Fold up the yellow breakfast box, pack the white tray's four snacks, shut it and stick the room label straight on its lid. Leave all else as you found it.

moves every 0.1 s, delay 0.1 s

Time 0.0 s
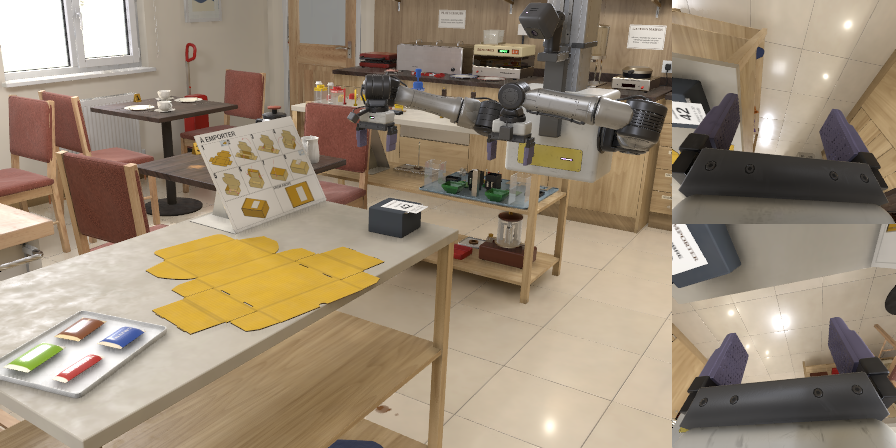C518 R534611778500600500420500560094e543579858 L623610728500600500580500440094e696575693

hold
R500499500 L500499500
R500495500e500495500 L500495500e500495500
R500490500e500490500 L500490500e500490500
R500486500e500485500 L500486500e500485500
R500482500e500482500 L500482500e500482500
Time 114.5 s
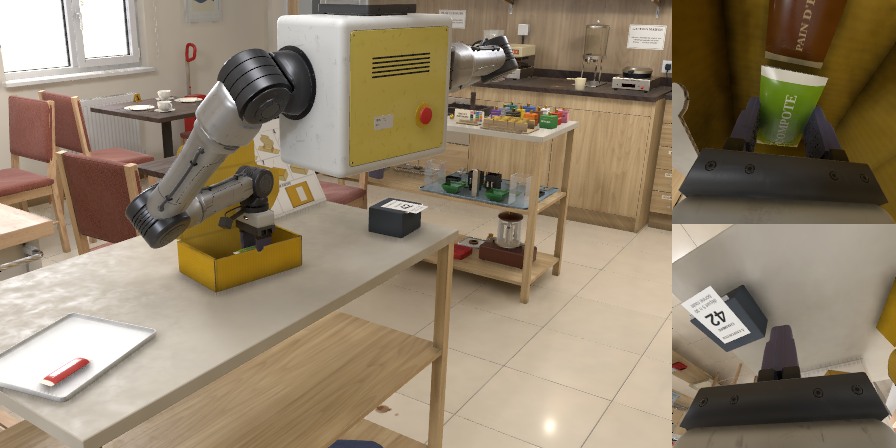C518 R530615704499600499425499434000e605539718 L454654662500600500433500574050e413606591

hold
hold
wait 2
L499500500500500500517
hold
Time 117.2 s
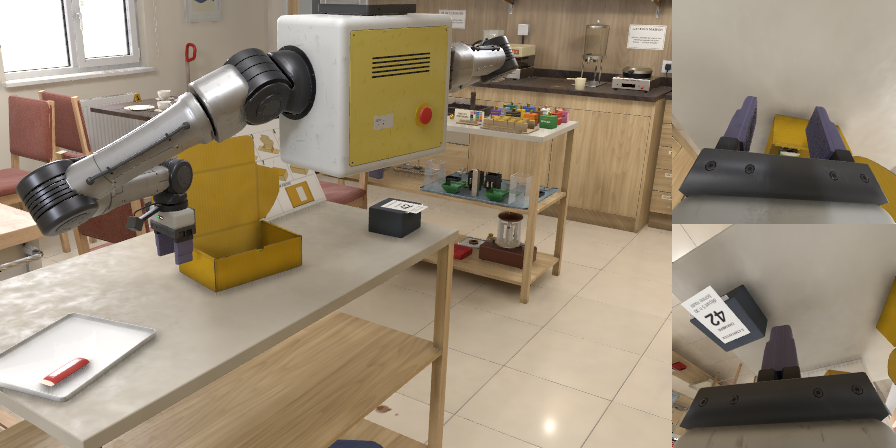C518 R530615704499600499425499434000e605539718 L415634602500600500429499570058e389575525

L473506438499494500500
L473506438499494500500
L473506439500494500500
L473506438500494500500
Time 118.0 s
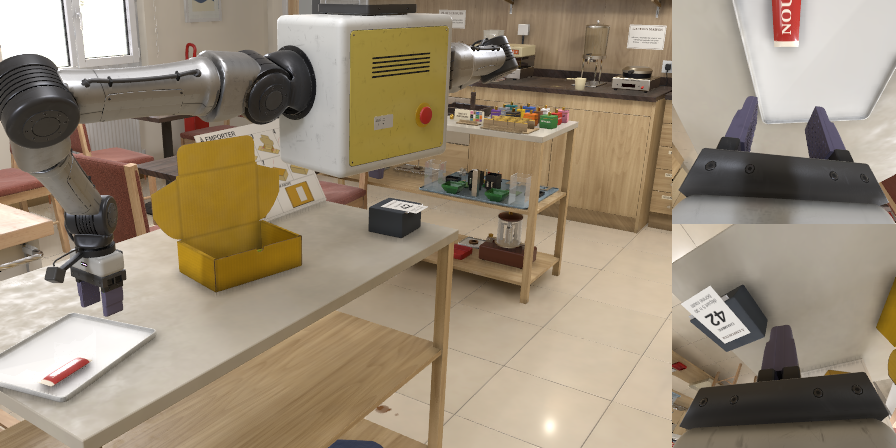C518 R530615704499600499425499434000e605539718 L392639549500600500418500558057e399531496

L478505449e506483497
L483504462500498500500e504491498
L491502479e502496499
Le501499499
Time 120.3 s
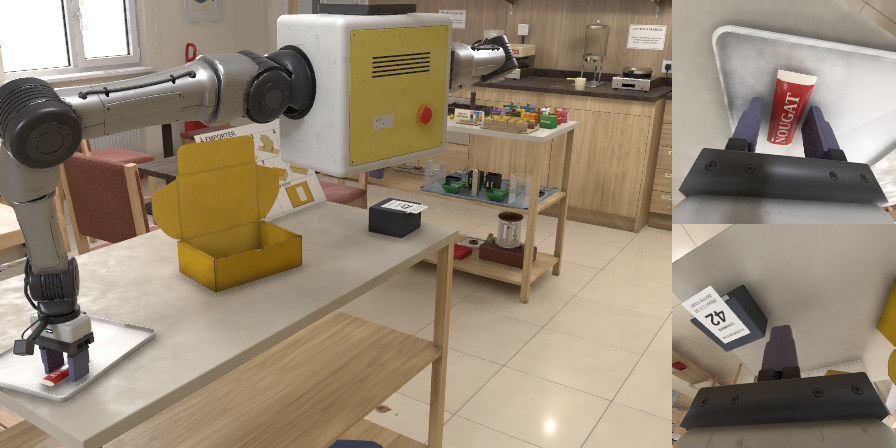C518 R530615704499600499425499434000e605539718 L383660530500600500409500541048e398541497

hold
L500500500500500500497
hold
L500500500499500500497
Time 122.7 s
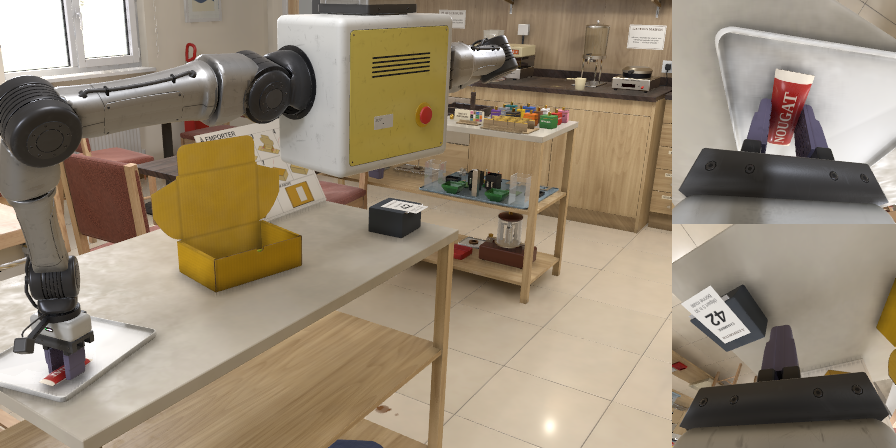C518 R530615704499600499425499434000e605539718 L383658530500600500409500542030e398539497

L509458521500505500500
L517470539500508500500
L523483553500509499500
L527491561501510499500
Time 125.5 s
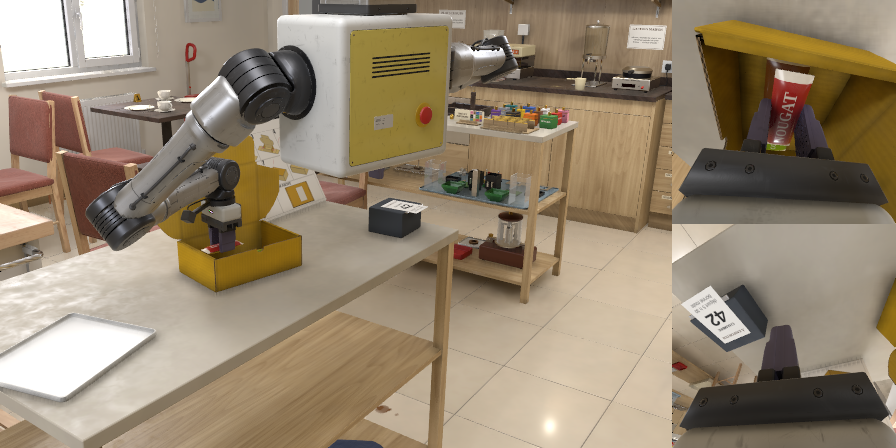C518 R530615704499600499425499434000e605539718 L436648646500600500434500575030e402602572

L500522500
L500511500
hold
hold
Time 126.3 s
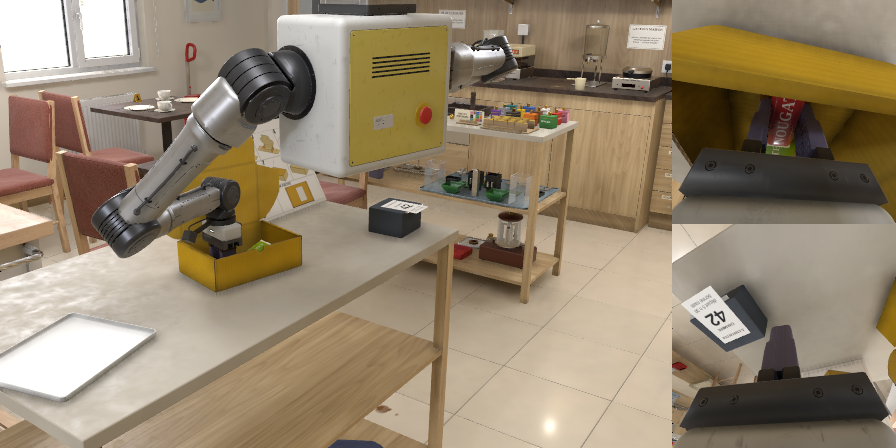C518 R530615704499600499425499434000e605539718 L436655646500600500434500575030e403603571

R466480489497500503500 L500497500
R452471485496500504500 L501484500
R444466482495500505500 L501468498
R441464481495500506500e444482521 L500456496e487486503
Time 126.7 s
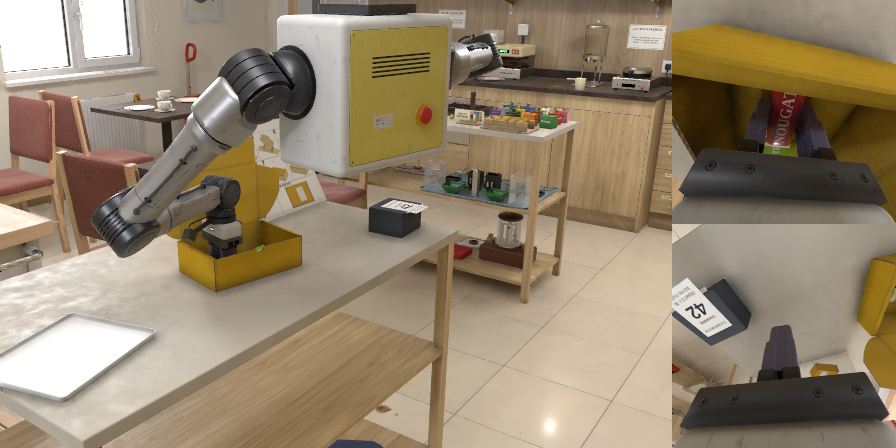C518 R517607700496600496425494434000e594537724 L436653646500600500434500575038e402603571

R441465481495500506500e443480517 L499452492499500500460e484483501
R440465481494500506500e445480513 L492458481499500500460
R440464480494500507500 L484467468500500500460
R440465480494500507500 L476478457
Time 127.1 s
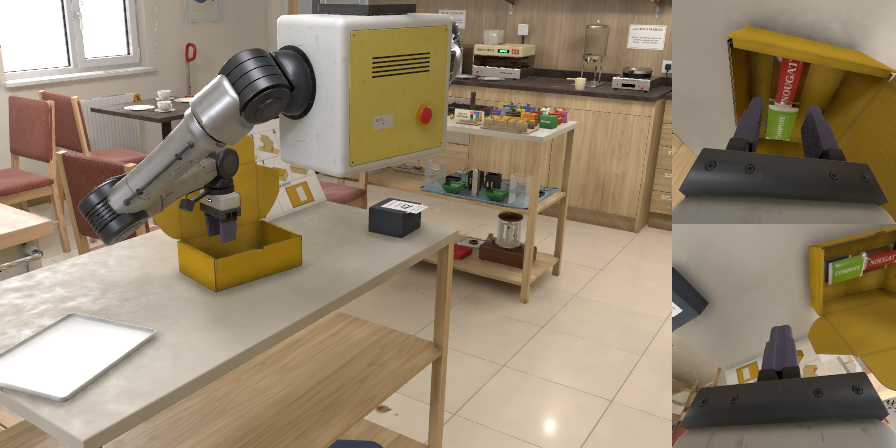C518 R489590691486598487426481435000e564527732 L434633640500600500434500575047e394594566

R442467482494500507500 L472486453
R441472484494500507500e452488498 L471490451499500500462
R441479487495500506500e452492496 L472490453
R443490491495500506500e456500495 L476492460
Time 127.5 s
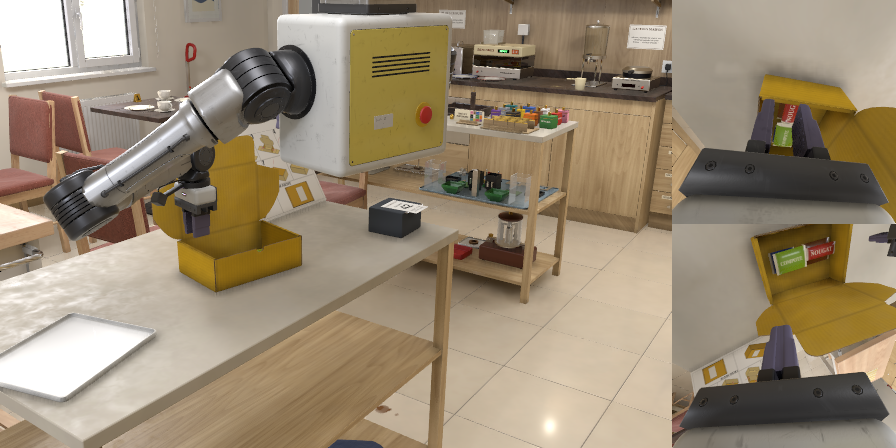C518 R464577683477595479429469437000e543523732 L422626620499600500434500575015e388583543

R447499495495500506500e460508494 L482494470
R453504498496500505500e466510494 L490497483
R461505499497500504500e472509494
R477504500498500503500
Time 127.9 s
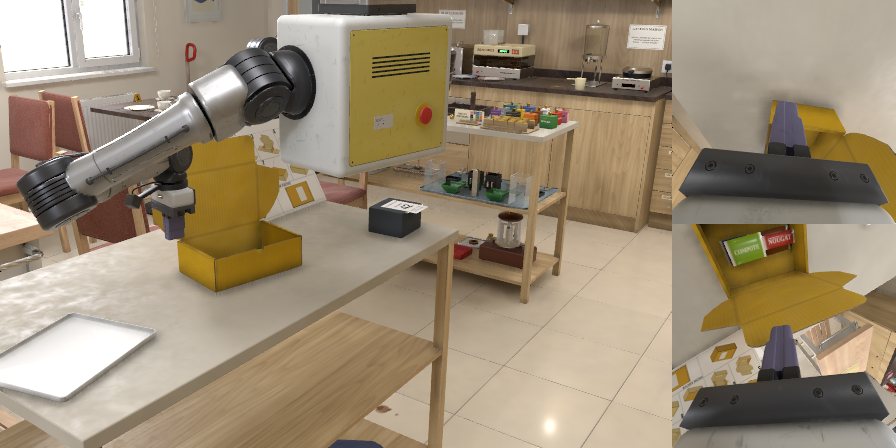C518 R444576681471592474431461439000e530525730 L416624609500600500434500575000e387577533

hold
hold
R501501501
hold
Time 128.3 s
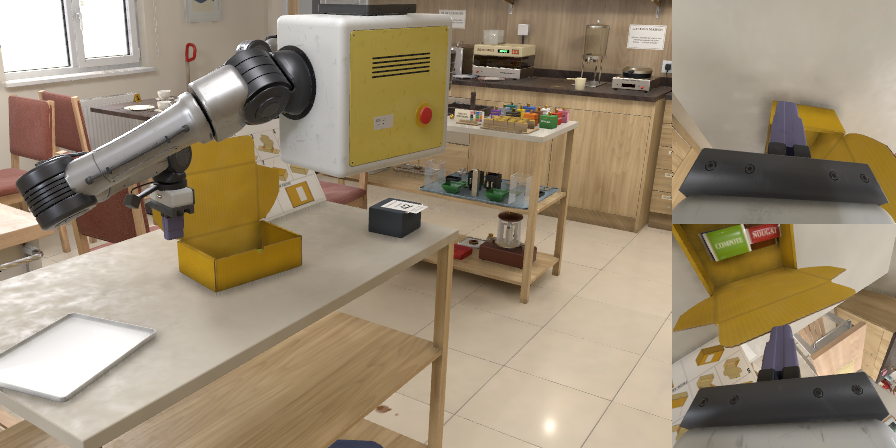C518 R438577681468591472432458440000e526527729 L416624609500600500434500575000e387577533

hold
R500508501 L498498501500505500500
R501515501 L496496501500510500500
R501516501 L494494501500512500500
R501512500 L494493502500512500500
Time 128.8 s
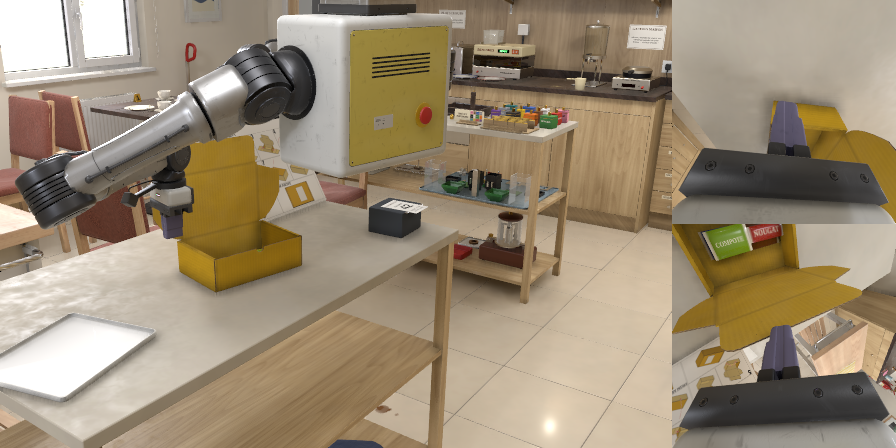C518 R438581681468591472432458440000e526529729 L415623610500600500441500581000e387575533

R501507499 L493491503500512500500
R503503496 L492491503500512500500
R506503493 L491490503500512500500
R508504490 L491490503500512500500
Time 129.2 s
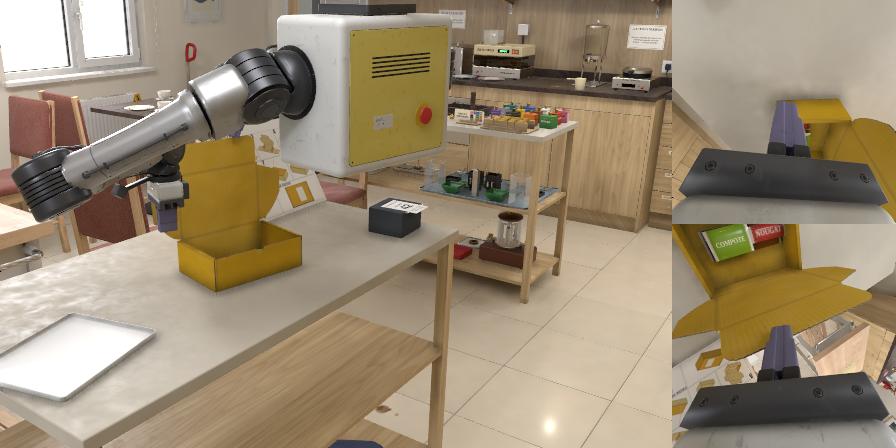C518 R439583681468591472432458440000e527530729 L412620611500600500454500589000e385573534

R510505489 L491491504500512500500
R511508487e501499500 L491492506500512500500
R512511487 L491493507500512500500
R512515486 L491494508500512500500
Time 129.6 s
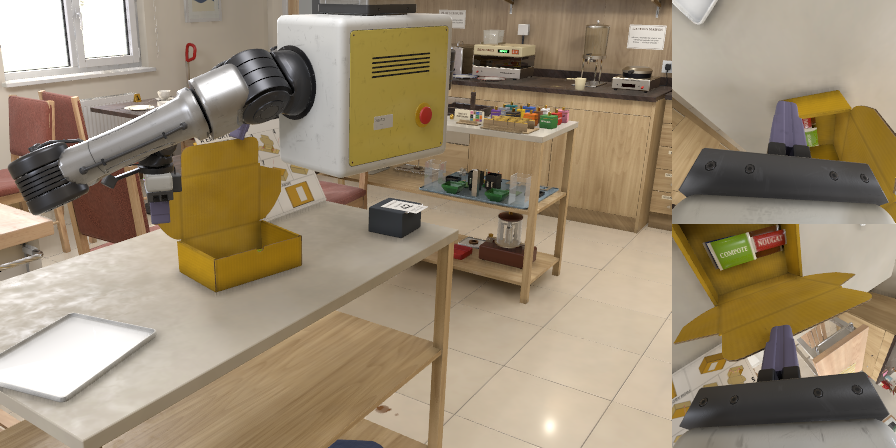C518 R443583677468591472432457440000e528529730 L408616613500600500471500596000e384571535

R514520485 L491495509500512500500
R515526484 L492496510500512500500
R514534484 L492497509500512500500
R512532486 L492497511500512500500
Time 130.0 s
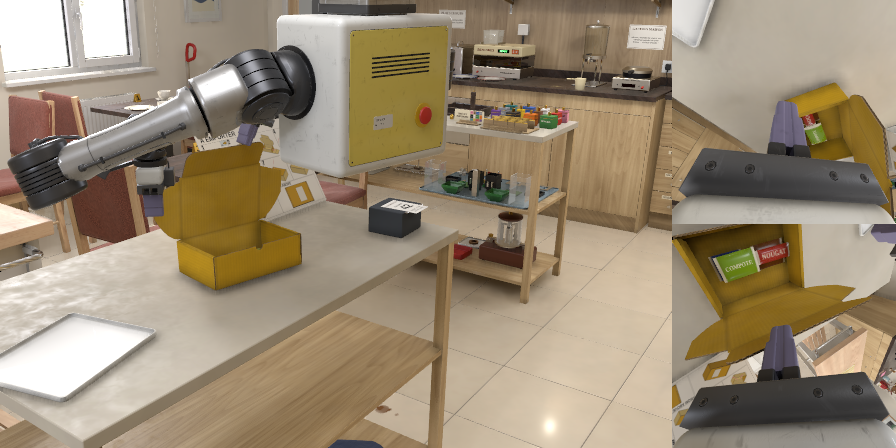C518 R448588671467590472433457440000e529531730 L404614617500600500488500599000e383570538

R511529488 L492496512500512500500
R509529490 L493498512500512500500
R504529496 L493499512500512500500
R497527504e496514498 L493499512500512500500
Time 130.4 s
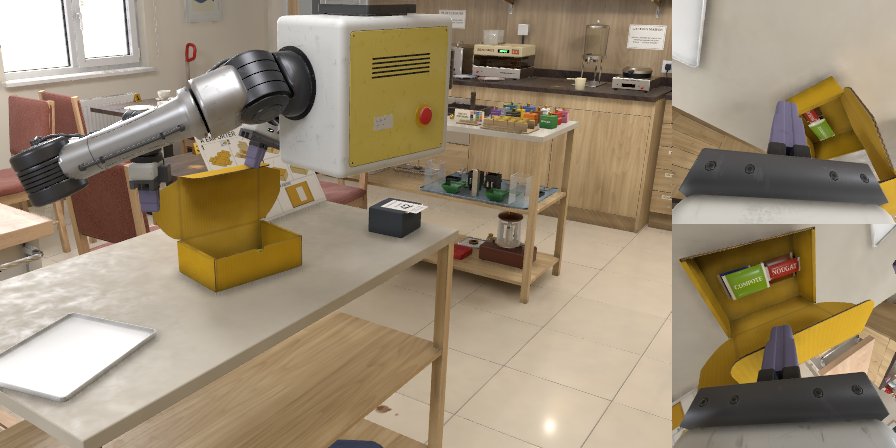C518 R452600666468591472432458440000e528539730 L401612622500600500506500600000e382570542

R492525509e495509498 L492499512500512500500
R493521509e496509498 L493500512500512500500
R509512499501500499500 L493500512500512501500
R528504489502500498500 L493500512500512501500
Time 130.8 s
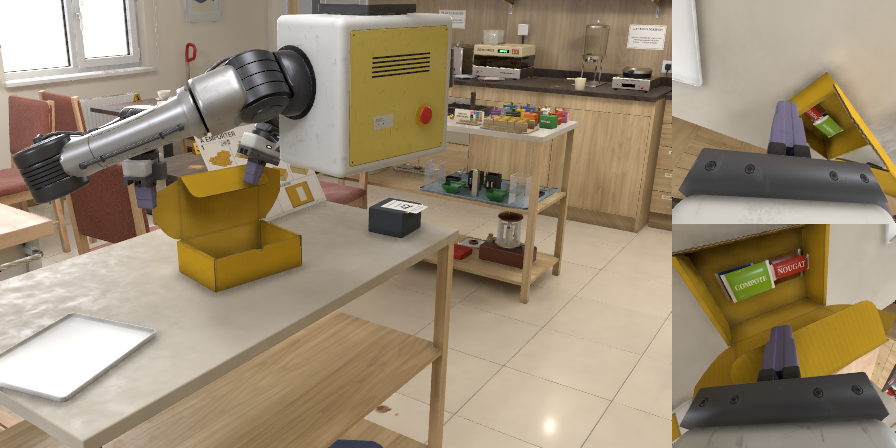C518 R450610668468591472432458440000e526544729 L398612627500600500524500597000e381570547

R542499494504500495500 L494500513500512500500
R545498508506500493500 L493500513500512500500
R539498527507500492500 L493500513500512500500
R531499542507500492500 L493500512500512500500
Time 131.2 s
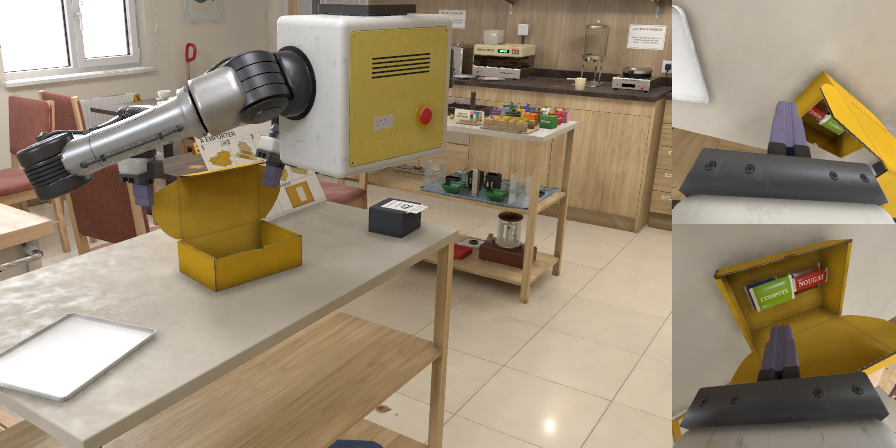C518 R465611667474594477430465438000e534542731 L395612632500600500541500591000e380570552

R526499550507500491500 L494500512500512500500
R523499551507500491500e531484503 L494500512500512500500
R518500551508500492500e522483501 L494500511500512500500
R511501551508500492500e513487500 L494500510500512500500
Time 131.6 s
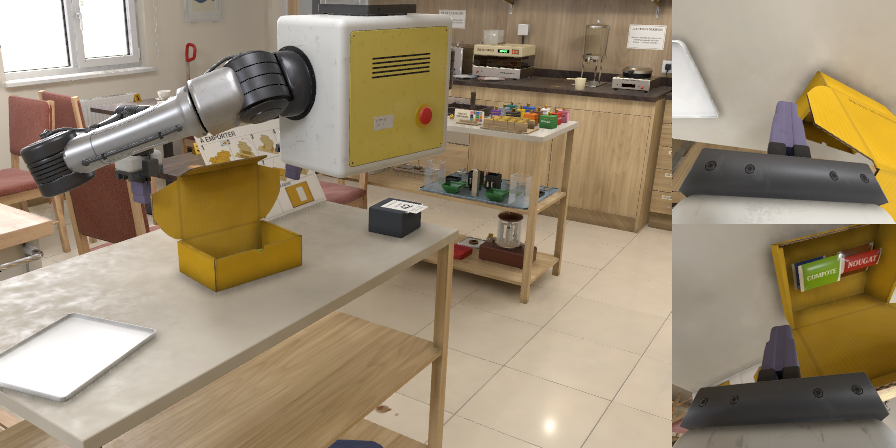C518 R477610686485598487427480435000e548536733 L392612637500600500557500582000e380570557

R494502546507500492500 L496500508500512500500
R478503539507500492500 L496500507501512500500
R470504529505500494500 L496500506500509500500
R472503521503500497500 L497500505500506500500
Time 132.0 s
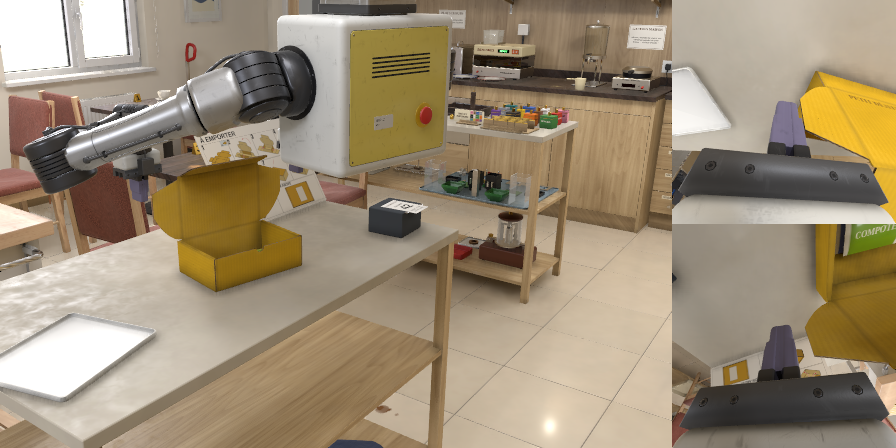C518 R473611708498600498425497433000e544532733 L390612641500600500572500570000e380569561

R482502511502500499500 L499500503500504500500
hold
hold
hold
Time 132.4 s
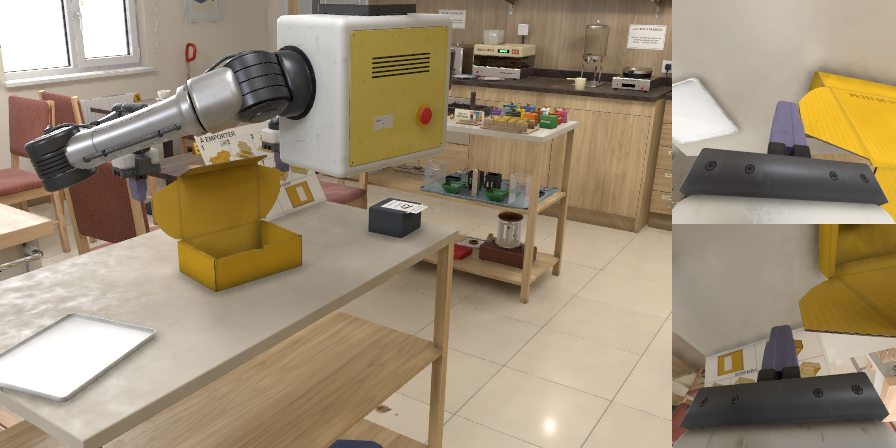C518 R467612711500600500425500434000e539533732 L389612642500600500575500566000e380569561

R496500497 L504500504
R493500494 L507500508
R492500493 L508500509
R494500493 L507500505
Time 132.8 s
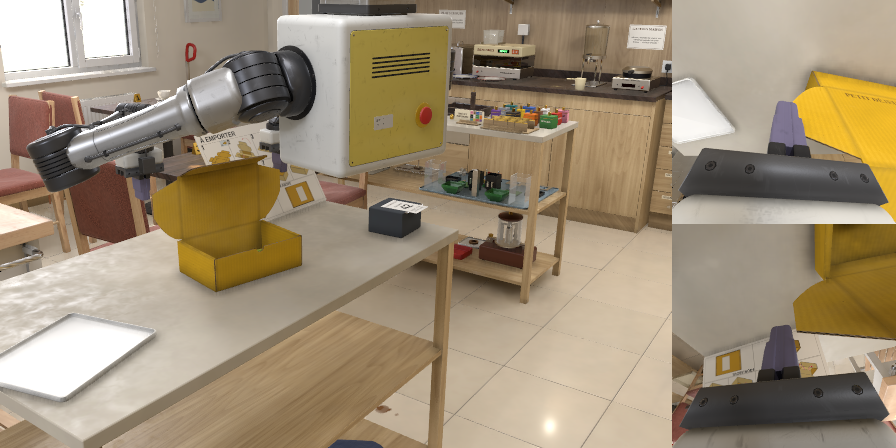C518 R466612710500600500425500434000e538533732 L391612645500600500575500566000e380569563

R501501491 L508501498
R507502487e501497500 L511502491
R511504484 L515504487
R511505483 L516505487
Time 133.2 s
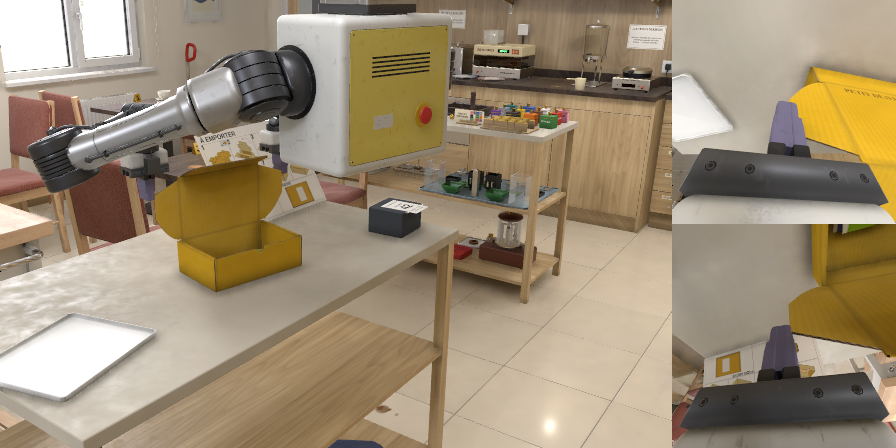C518 R467612706500600501425500433000e537533732 L395612643500600500575501566000e380570563

R510505483498501501500 L515505489502500498500
R507503484496501503500 L515503492503500496500
R503501485494500507500 L515501495506500493500
R500499485491500510500 L515499498509500490500
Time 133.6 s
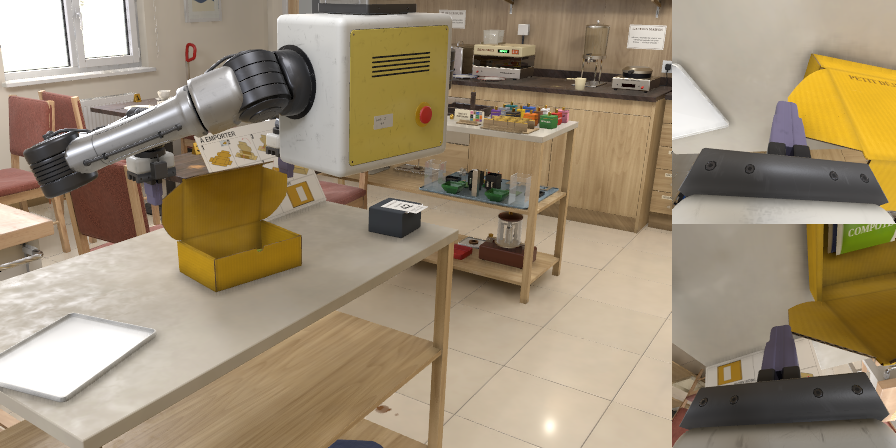C518 R471613700497600497425496434000e539533732 L400614638503600502575496566000e381571558

R497498483489500512500 L517499500511500488500
R496498481488500514500 L519499502512500486500
R494500479487500515500 L522500504513500485500
R492501479487500515500 L522501506513500485500
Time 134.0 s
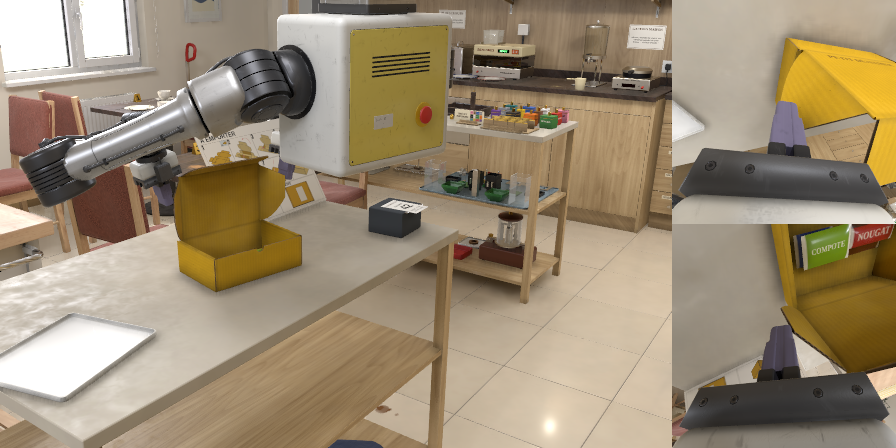C518 R470613693479596482428473436000e547538733 L407613638521596518572473563000e382572551

R490502480487500515500e513514500 L521502507513500485500
R489502482487500514500 L520502508512500486500
R492503483489500511500 L518503506510499489500
R495504483493500508500 L517504503507499492500
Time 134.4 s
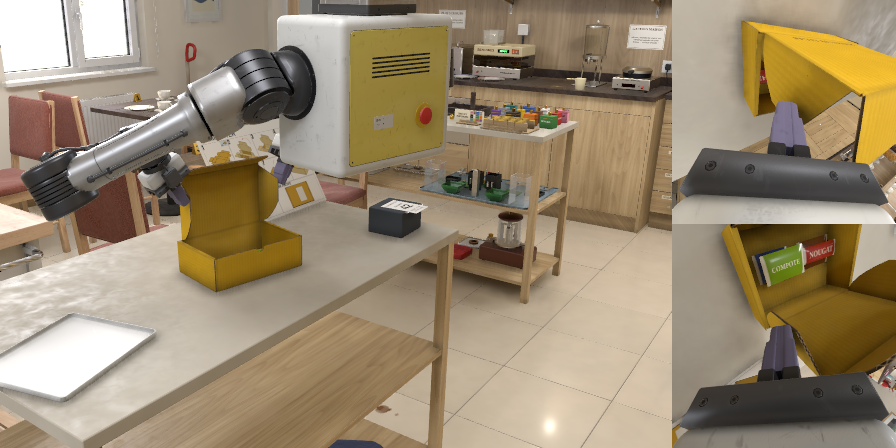C518 R465614684459584464437446444000e553546733 L417614642541584536563446556000e385578544

R501505483499500501500 L515505497501500499500
R506506485505500494500 L514506492495500506500
R507506489509500489500 L511506492491500511500
R506505492512500487500 L508505493488501513500
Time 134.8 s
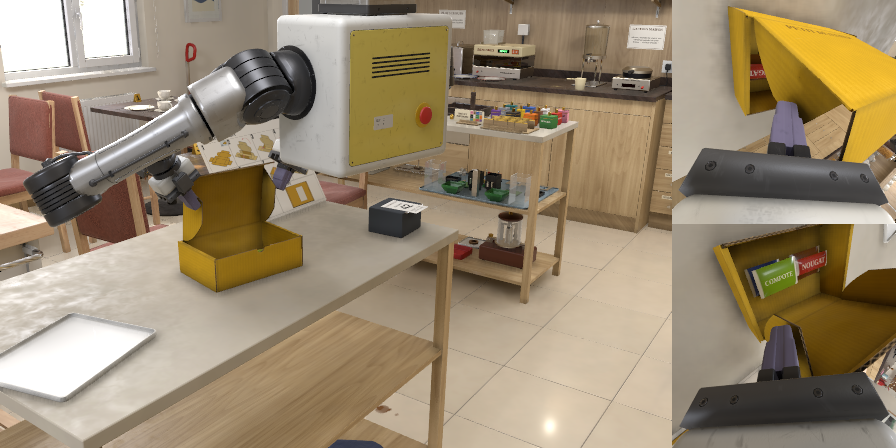C518 R466616678462586466436449443000e551547733 L422616640538586534564449557000e386579544

R505504495513500486500 L505504495487501514500
R504506496513500486500 L504505495487500514500
R505510495510500488500 L505510494490500511500
R505513495507500492500 L505513494493500507500
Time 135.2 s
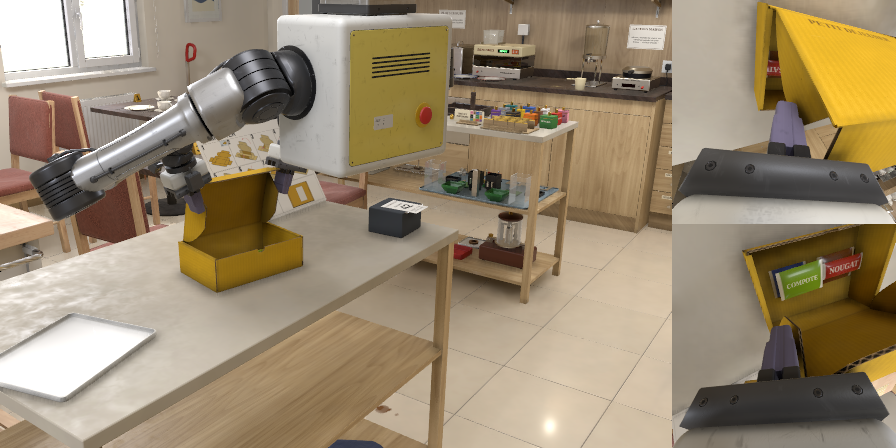C518 R468618676479596482428473436000e540545732 L424618637520596518572473564000e385579552

R504510496 L503510496497500504500
hold
R500502500
L500501500499500500500
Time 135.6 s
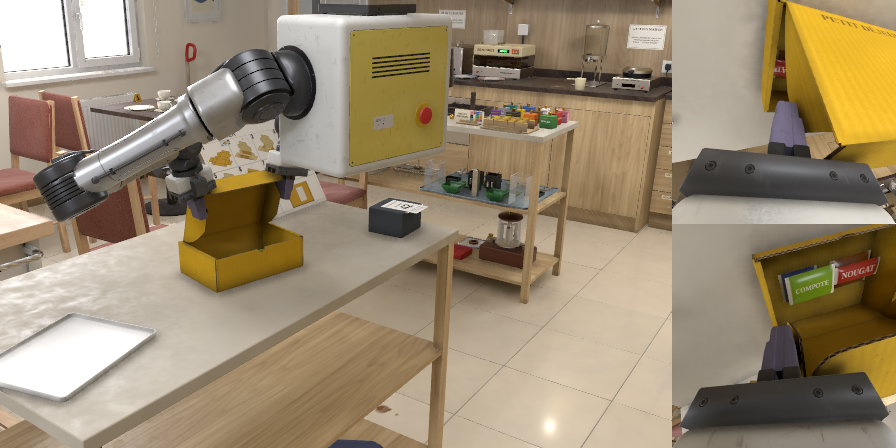C518 R470621675483598486427478436000e535545731 L425621636516598515573478565000e385580555

hold
hold
R505506494 L505506494
R511510488 L511511487
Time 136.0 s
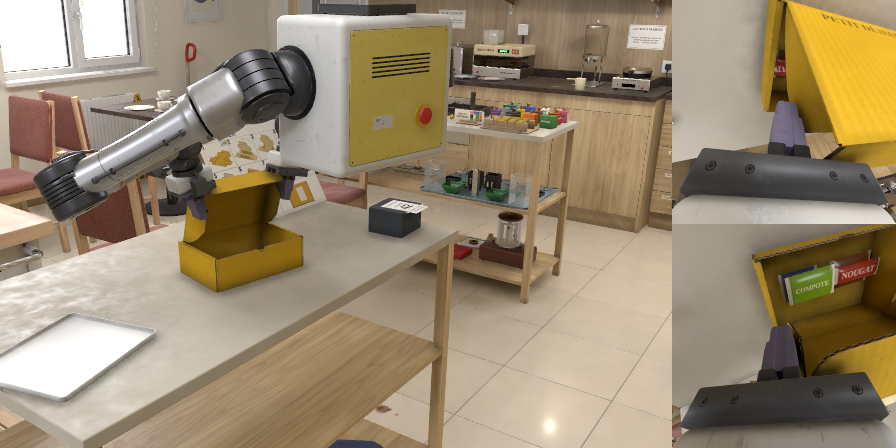C518 R470621674483598486427478435000e535546731 L426621635516598515573479565000e385581554

R515514484 L515514482
R515515484 L515515483
R514517484 L514517484
R514519485 L514518485
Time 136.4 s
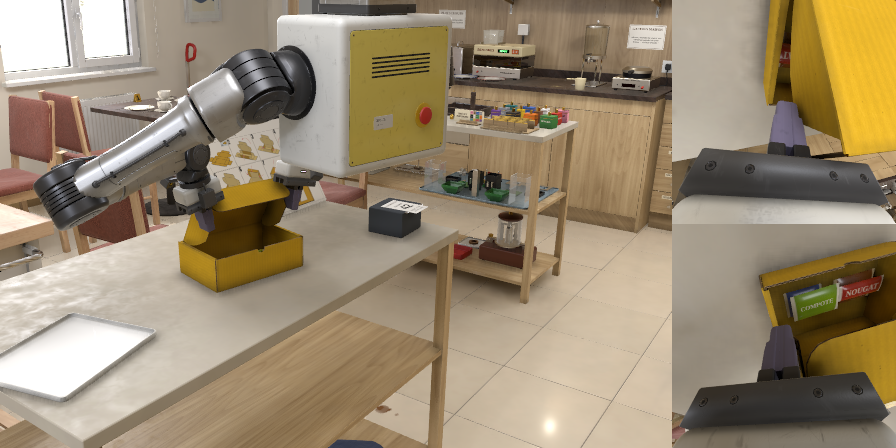C518 R476627667484598486427479435000e535552730 L432628628516598514573479565000e387583549

R512519487 L512519486
R511515489 L510518488
R510498494501500498500e497497500 L506512493
R508480501502499497500 L503506497
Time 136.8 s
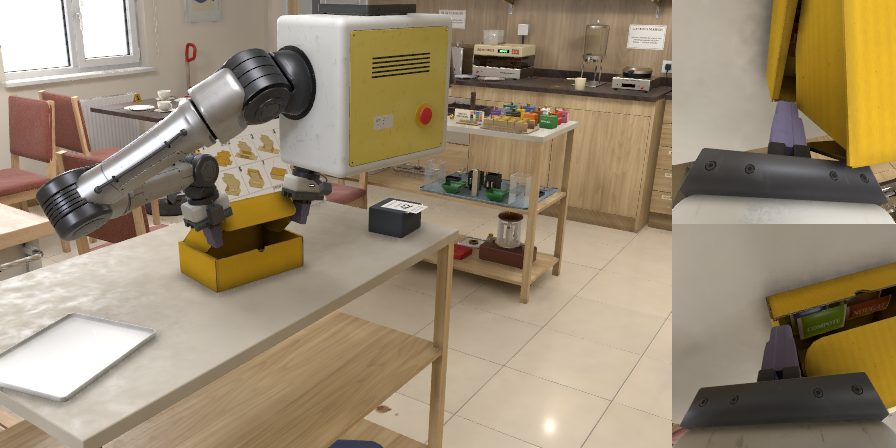C518 R481633663484598487427479435000e535557729 L436634623516598514573479565000e389586546

R499473511503500496500 L501502500
R491478518503500496500
R480488527503500496500 L500501500
R472500534503500496500 L499500500
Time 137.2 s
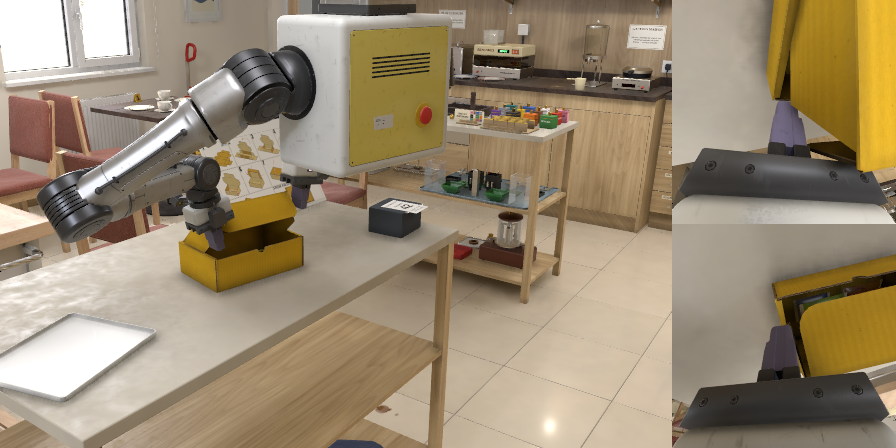C518 R479623668489599491426486434000e534549730 L437635623516598514573479565000e390586545

R469511536503500497500 L496493496
R471520533502500498500 L493484492
R479528523502500498500 L487473489500498500500
R488532513 L482464488499495499540
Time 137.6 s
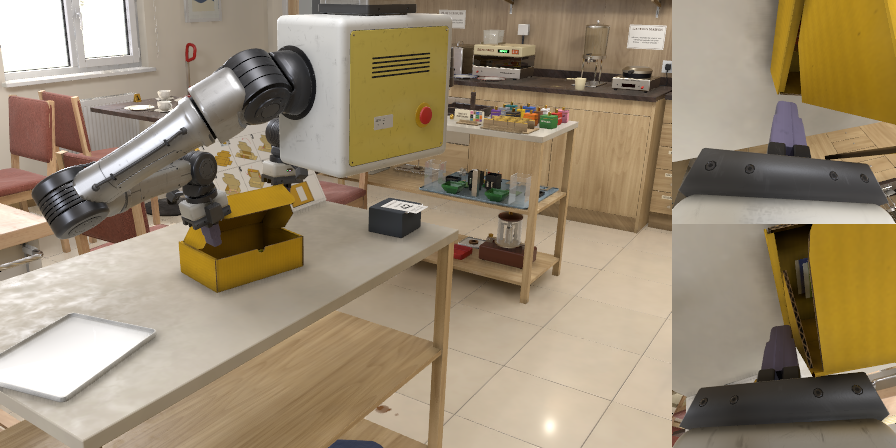C518 R467629683494600494425491434000e529546730 L435630621515598514573479565000e389584543

R497530502502500499500 L482453494499483496540
R503525496502500499500 L489449505498470493540
R504515496 L507460521497460489540
L524476536497455487540
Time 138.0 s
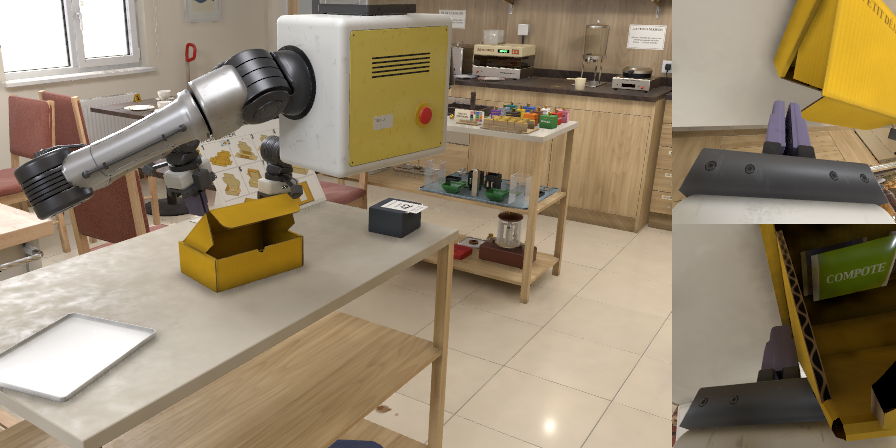C518 R466640684496600496425494434000e526553728 L429611620517597517548476584009e384574539

R502501500 L537492544496452485540
L540503544496451484540
L539512539495452484540
L535517532495457484540
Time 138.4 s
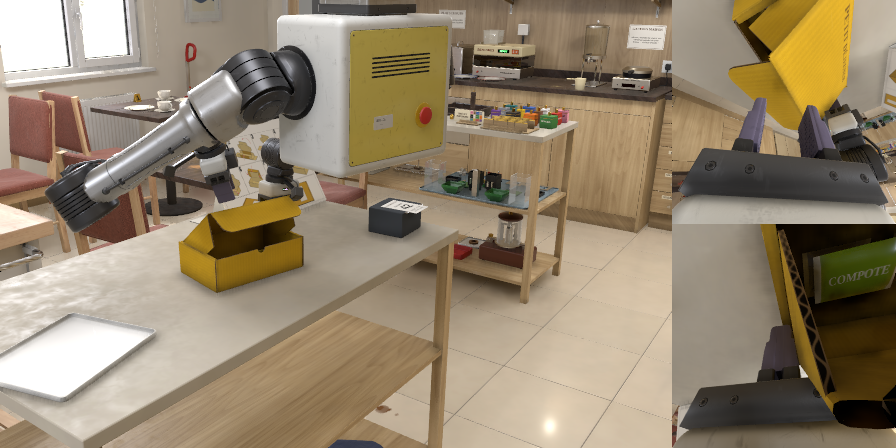C518 R466641684496600496425494434000e525554727 L444608638523594526477479595045e388586558

L528518525495465486540
L521515519497475490536
L511508510498487495500
L504503503
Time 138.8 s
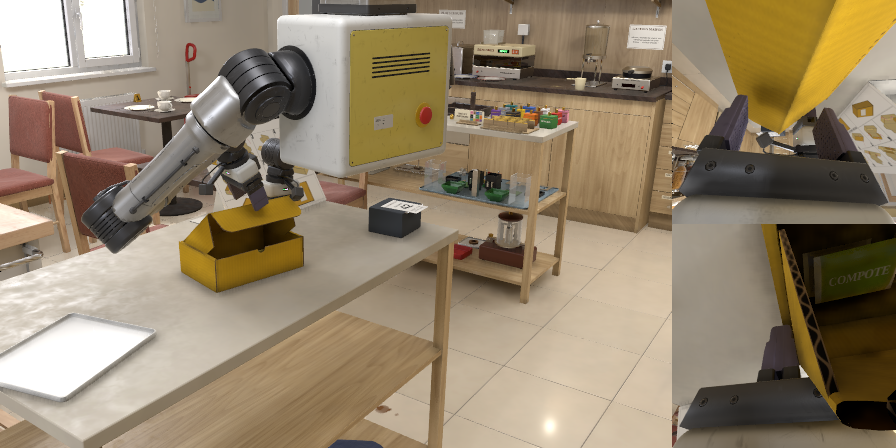C518 R466641683496600496425494434000e525554727 L455615648526591532435492575081e399600569

L500500500500499500500
hold
hold
R501503500501501500500 L500512500499501499500
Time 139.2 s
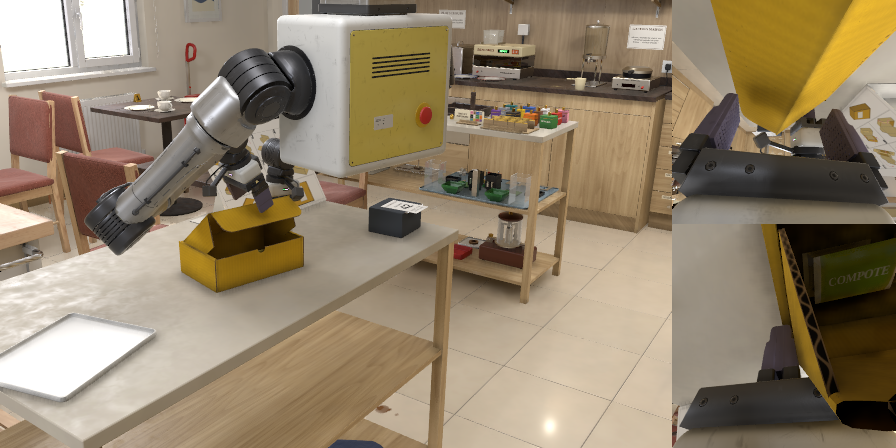C518 R466641683496600496425494434000e525554727 L455615648526591532433493574094e401601570

R501505501501502500500 L500522500498502498488
R501506501 L498521502495502496500
R501506501 L496512505494501495479
L495507506501500500500
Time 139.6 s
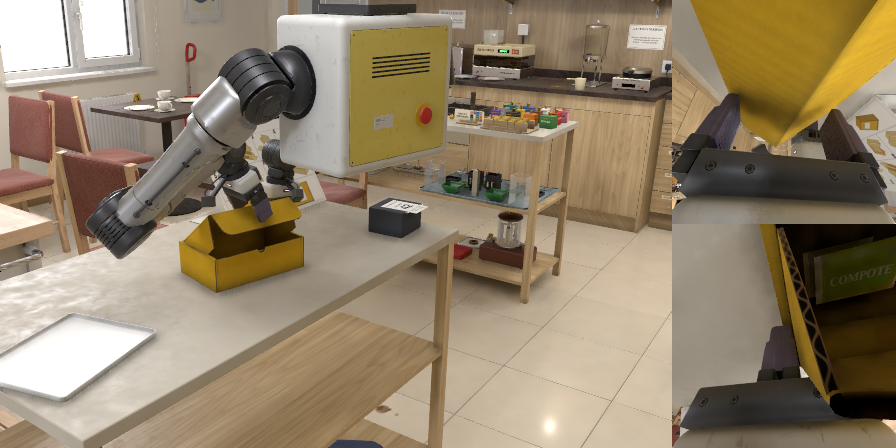C518 R466641683496600496424494435000e526555727 L454623649531592525435501576084e402602569

L497506504509500507480
L497505502513500512500
L497505503514500512490
L496505504514500512489
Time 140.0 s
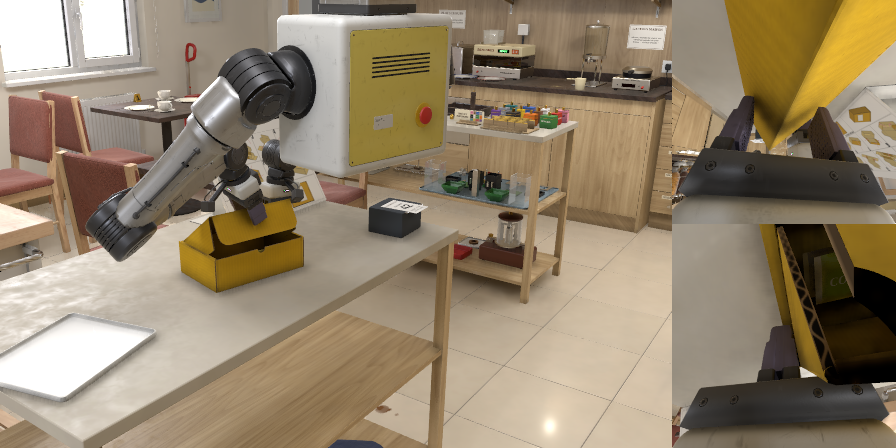C518 R466642683495600496424494435000e526555727 L453625651521590538436484575060e402603566

R501505501500500499500 L496504504513500511494
L497503503509500508500
R501504501 L499504501505500505503
R503497503 L502510497506499506500
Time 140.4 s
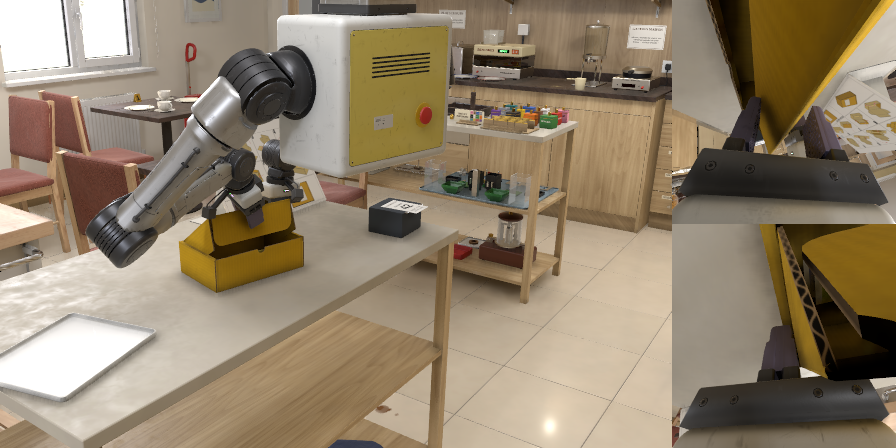C518 R466642683496600496424494435000e526555727 L452626652510585551439465571051e403605562

R507488506 L505517494509499507505
R517480514 L506519492506500505500
R525476521501501501524e531476511 L505515493502500502527
R532480520503506504500e542481511 L507513491498500498500
